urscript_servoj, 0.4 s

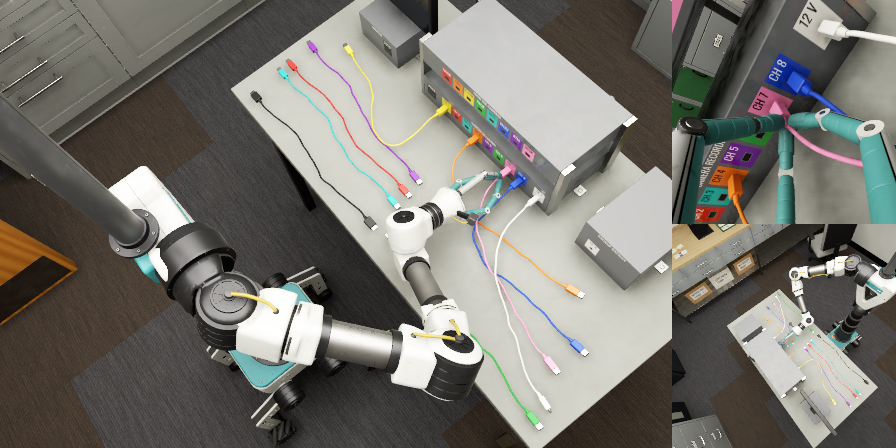R joints 69 51 -118 109 -24 -64 -60, 671 -200 49, 93 -1 -37, -37 0 -93, 4, tips 0 -6 197, 7 7 199, -6 6 198. Torso joints 396. Base. Camera 144 -612 1428, 11 38 -92, 79 -60 -15
servoj([1.2128, 0.8915, -2.0613, 1.8959, -0.4201, -1.1154, -1.0514])
rq_move(250)
set_thumb([0.000, -0.006, 0.197])
set_index([0.007, 0.007, 0.199])
set_middle([-0.006, 0.006, 0.198])
set_torso([0.396])
set_base([0.000, 0.000, 0.0000])

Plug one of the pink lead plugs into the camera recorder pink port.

servoj([1.2075, 0.9026, -2.0596, 1.9224, -0.4339, -1.1380, -1.0552])
rq_move(223)
set_thumb([0.000, -0.017, 0.200])
set_index([0.015, 0.008, 0.200])
set_middle([-0.015, 0.008, 0.200])
set_base([0.000, 0.000, 0.0002])
